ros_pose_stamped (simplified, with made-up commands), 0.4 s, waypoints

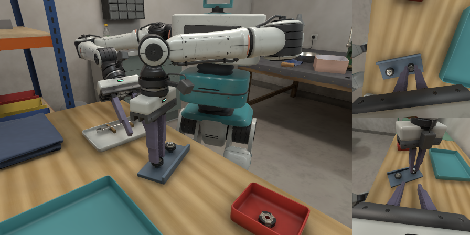R 461 -126 874, 41 62 -67, 83 -55 -1, 45. L 527 -36 847, 1 0 -100, 99 -11 1, 20. Base. Camera 964 186 1175, -85 -33 -42, -36 93 0
right_pose: {position: {x: 0.4605, y: -0.1261, z: 0.8744}, orientation: {x: -0.805, y: -0.432, z: -0.356, w: 0.195}}
right_gripper: {position: 0.0445}
left_pose: {position: {x: 0.5268, y: -0.0357, z: 0.8473}, orientation: {x: 0.744, y: 0.668, z: 0.004, w: 0.003}}
left_gripper: {position: 0.0202}
base: {forward: 0.0000, left: 0.0000, turn_left: 0.000}

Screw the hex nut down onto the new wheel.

right_pose: {position: {x: 0.4606, y: -0.1255, z: 0.8745}, orientation: {x: -0.807, y: -0.430, z: -0.355, w: 0.193}}
left_pose: {position: {x: 0.5270, y: -0.0355, z: 0.8469}, orientation: {x: 0.708, y: 0.706, z: 0.003, w: 0.002}}
left_gripper: {position: 0.0092}
base: {forward: -0.0004, left: 0.0000, turn_left: 0.000}
